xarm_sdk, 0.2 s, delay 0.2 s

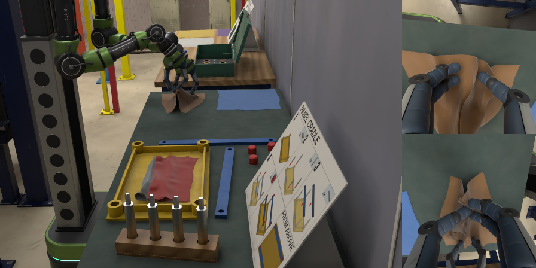R 422 -96 92, 0 0 -100, -100 0 0, 0, tips 0 -6 142, 12 7 144, -12 7 144. L 444 79 18, -1 0 -100, 100 1 -1, 28, tips 0 23 146, 12 -22 147, -12 -22 147. Base. Camera 639 -1873 668, -6 91 -40, 100 5 -4
right.set_servo_cartesian([421.6, -96.0, 91.8, 179.8, 0.0, -90.0])
right.set_gripper_position(0)
right.move_thumb(0.0, -5.7, 141.6)
right.move_index(11.5, 6.8, 144.0)
right.move_middle(-11.5, 6.6, 144.3)
left.set_servo_cartesian([444.1, 78.8, 17.6, -179.4, -0.1, 90.4])
left.set_gripper_position(187)
left.move_thumb(0.0, 22.9, 145.5)
left.move_index(11.5, -21.9, 146.6)
left.move_middle(-11.5, -21.8, 146.6)
base.move(0.0, 0.0, 0.0)

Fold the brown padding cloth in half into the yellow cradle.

right.set_servo_cartesian([421.5, -96.0, 91.8, 179.8, 0.0, -90.0])
right.move_thumb(0.0, 10.1, 132.7)
right.move_index(11.5, -5.7, 138.0)
right.move_middle(-11.5, -6.9, 138.2)
left.set_servo_cartesian([444.0, 79.1, 16.0, -179.4, 0.0, 90.4])
left.set_gripper_position(48)
left.move_thumb(0.0, 11.6, 142.5)
left.move_index(11.5, -12.8, 144.6)
left.move_middle(-11.5, -12.7, 144.4)
base.move(-0.1, 0.0, 0.0)
